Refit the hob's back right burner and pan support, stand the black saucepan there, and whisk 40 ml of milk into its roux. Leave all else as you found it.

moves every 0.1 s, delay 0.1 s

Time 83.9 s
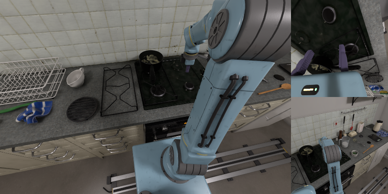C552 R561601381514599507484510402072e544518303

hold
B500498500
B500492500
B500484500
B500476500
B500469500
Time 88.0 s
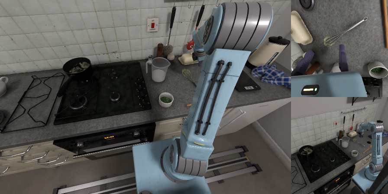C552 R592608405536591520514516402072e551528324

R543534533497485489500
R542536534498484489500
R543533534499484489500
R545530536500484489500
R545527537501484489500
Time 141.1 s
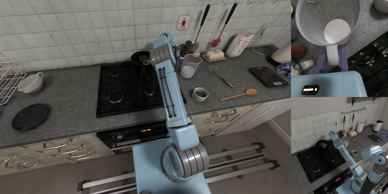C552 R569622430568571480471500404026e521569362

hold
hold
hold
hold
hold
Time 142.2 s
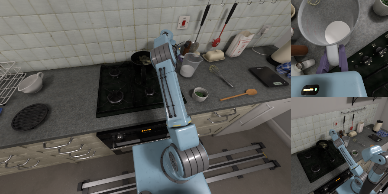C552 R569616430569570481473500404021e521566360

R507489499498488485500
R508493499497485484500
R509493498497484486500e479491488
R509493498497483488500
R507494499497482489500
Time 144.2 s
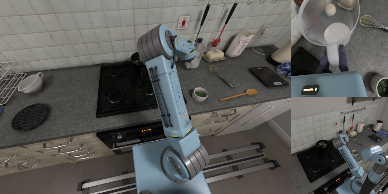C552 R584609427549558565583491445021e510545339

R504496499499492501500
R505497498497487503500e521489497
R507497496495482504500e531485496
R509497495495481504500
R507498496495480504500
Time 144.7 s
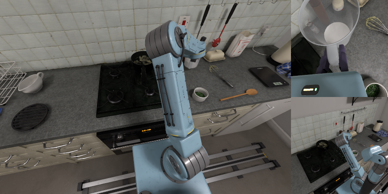C552 R587608426528566570594494468021e522539339

R508498496495481503500
R509497495496481502500
R508498495496480502500
R508498495497479502500
R508498495498479502500
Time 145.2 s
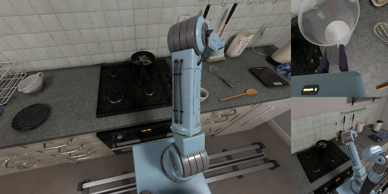C552 R591608423498574567600498505021e538538340

R507498495499480502500
R507499495500480502500
R507499495502479502500
R508498495503479502500
R507498495503480502500
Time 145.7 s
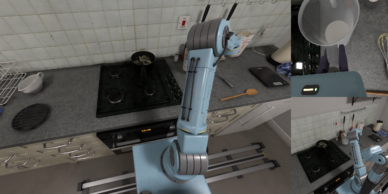C552 R595608420470575559590502544021e554540342

R506499496504482501500
R505499497504485501500
R503498497503489501500
R502498498502492501500
hold
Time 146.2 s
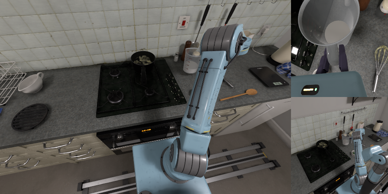C552 R597607418453572551574500568021e563544343

R501499500
R500499500502500501500
hold
R500498499501500502500
R500498499
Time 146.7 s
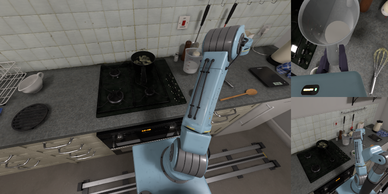C552 R598607418452571551572499569021e564544343

hold
R498498500
R492495498499501500500
R484492495497502498500
R475488493496502497500
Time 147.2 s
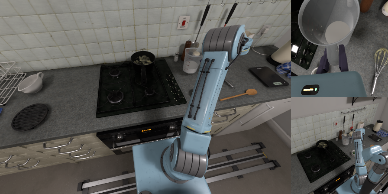C552 R596606418452572550573500568021e560542342

R468484492495502496500
R463482490493503495500e462482485
R459481490492504495500e461483482
R457481491493504495500
R458480491493504495500
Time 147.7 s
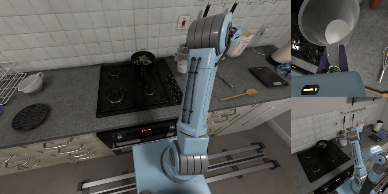C552 R577598413464583542577501564021e541532332

R458480491492503495500
R456481492492503495500
R456481493493504495500
R456482493492504494500
R457484494491503494500
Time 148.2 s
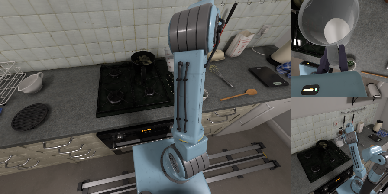C552 R553588409477592530582502558021e526527322

R457487496490502493500
R461491498490502493500
R465494499490502494500
R469497501490501494500
R469499502489500493500
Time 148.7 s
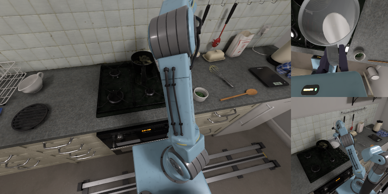C552 R532584407491599511584502554021e515530323

R470502503489500493500
R475503504490501494500
R481503504492500495500
R487502503495500496500
R493500501498500498500
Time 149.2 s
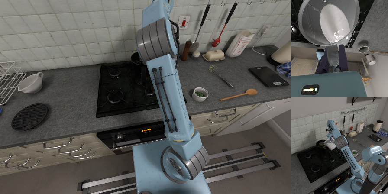C552 R519585408503600493585501553021e509538331

hold
R500499499499500500500
hold
hold
hold
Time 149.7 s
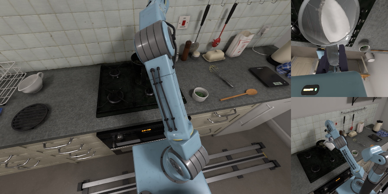C552 R518585408504600491585501553021e508539332

hold
hold
hold
hold
hold
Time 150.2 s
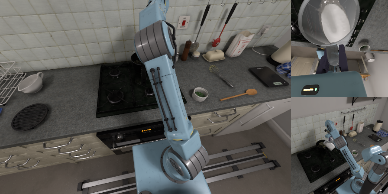C552 R518585408504600491585501553021e508539332

hold
hold
hold
hold
hold
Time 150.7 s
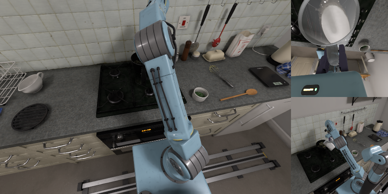C552 R518585408504600491585501553021e508539332

hold
hold
hold
hold
hold
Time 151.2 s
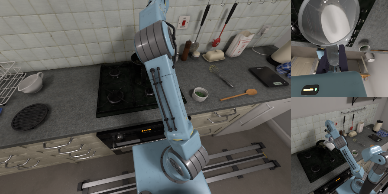C552 R518585408504600491585501553021e508539332

hold
hold
R499496502497500498500
R498493504495500497500
R497494505495500497500
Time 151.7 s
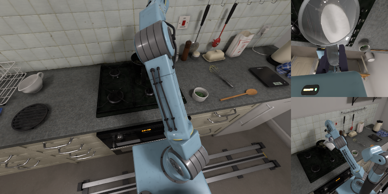C552 R517585409506599488585501553021e509541335

R498494504495500497500
R498494503496500497500
R498496503496500498500
R498496502497500498500
R499496503498500498500
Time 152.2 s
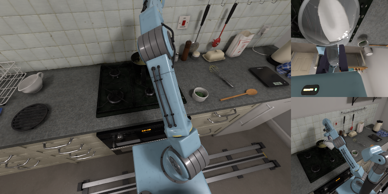C552 R516582411511597480585501553021e511546341

R499497502498500499500
R500497501498500499500
R500498501
R499499500499500500500
hold
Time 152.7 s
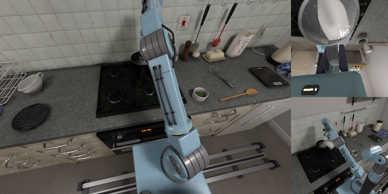C552 R516581412513597478585501553021e512548343

hold
hold
hold
hold
hold
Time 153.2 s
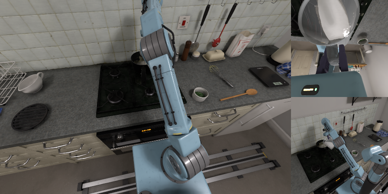C552 R516581412513596477585501553021e512548344

hold
hold
hold
hold
hold
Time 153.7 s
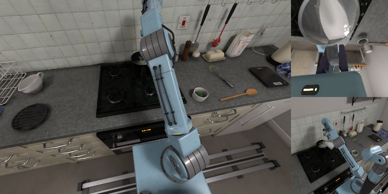C552 R516581412513596477585501553021e512548344

hold
R501501497502500501500
R502503495505500503500
R503504493506500504500
R504505494506500504500
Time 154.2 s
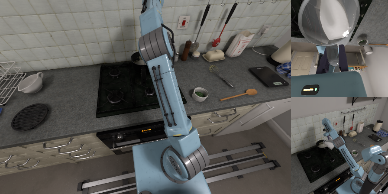C552 R517583411510598482585501553021e509543338

R503505495505500504500
R503504494505500504500
hold
hold
R500499500500500500500
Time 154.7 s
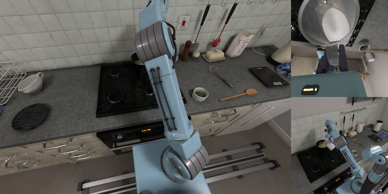C552 R518585408504599491585501553021e508539332

hold
hold
hold
hold
R500499500
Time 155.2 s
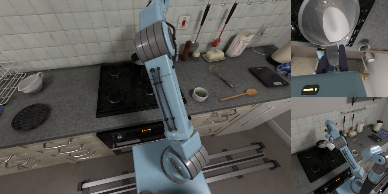C552 R518585408504599491585501553021e508539332

hold
hold
hold
hold
hold
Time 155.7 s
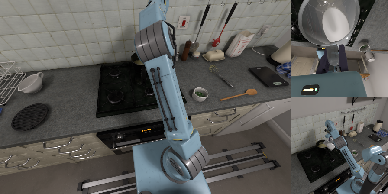C552 R518585408504599491585501553021e508539332

hold
hold
hold
R506497499503500502500
R514496498506500504500
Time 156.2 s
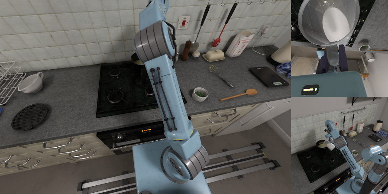C552 R518585408504600491585501553021e509538331

R523495496509499506500e507486485
R530496496511499507500
R537498497513499509500
R544500498514498510500
R549505501514498510500
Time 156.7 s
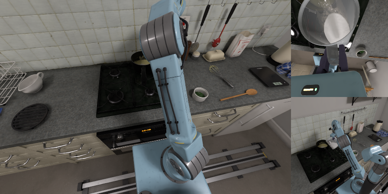C552 R534585407490599513584501555021e517529322

R551510503513497510500
R551513505512497509500
R550515506511497508500
R549517507510496508500
R549518509509495508500
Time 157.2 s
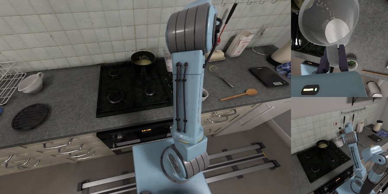C552 R561592410472590534580502560021e533529327

R549519509509496507500
R548519510510496507500
R548520510510496507500
R548520511509497507500e541524524
R539516510508501506500
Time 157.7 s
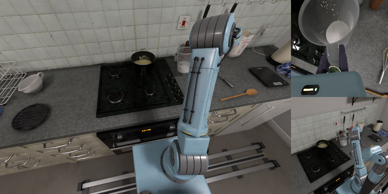C552 R587603416457577547575501566021e555539340

R528512509505506505500
R514506506501513504500
R502501504497519502500
R496498503497522501500
R495498503497522501500
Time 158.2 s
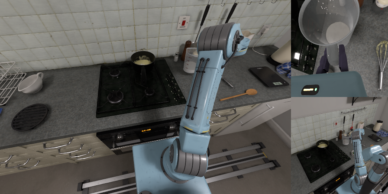C552 R597608420465574558587504549021e555541342

R496499502498522501500
R495499502499521500500
R496498503501521499500
R496498503502521499500
R495498503503521498500
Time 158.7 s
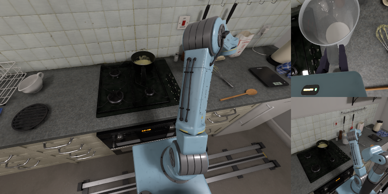C552 R595608422491575565599503510021e541538340

R495498503504522497500
R495498503506521496500e469501498
R495498503507520496500
R495498503507520495500
R495497503508520494500
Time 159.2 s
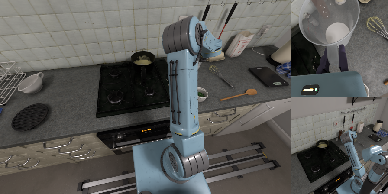C552 R593608424523569568595498470021e525539339

R495497502509519493500
R495497502508519493500
R495497502508519493500
R495497503508519493500
R496498502506519493500
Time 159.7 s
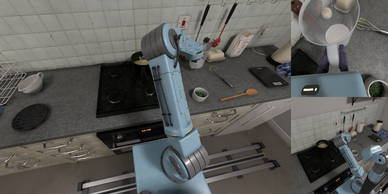C552 R591607424556555562577493437021e510545340

R496497502505518494500
R496496502505518495500
R494498502505519496500
R495499501505521497500
R496499500504521498500
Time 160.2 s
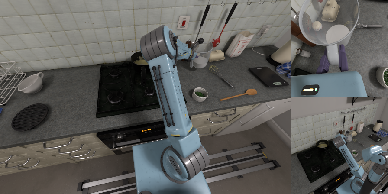C552 R589607425580545540548493412021e512547343

R495500500503521500500
R495500500503521503500
R495500499503521504500
R495501499503520505500
R494501500503519507500
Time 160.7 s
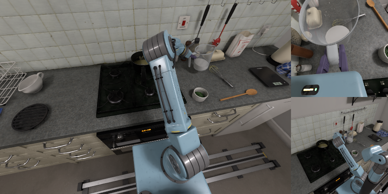C552 R586608424587549507509498400021e515554351

R495501500503519508500
R493502501503518509500
R490502502503517510500
R482504506502513508500
R472507512501506503500
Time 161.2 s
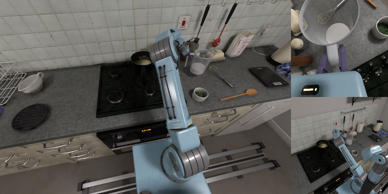C552 R581610425573566481474500403021e522562358

R469511514500502500500
R474514512
R485515507
R494516503
R500514500
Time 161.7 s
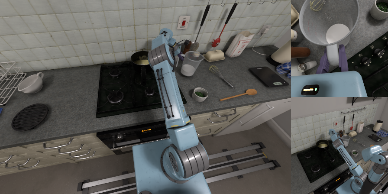C552 R569617430571567479471500404021e518570362

R501511499500500499514
R501505500
R500502500
hold
hold
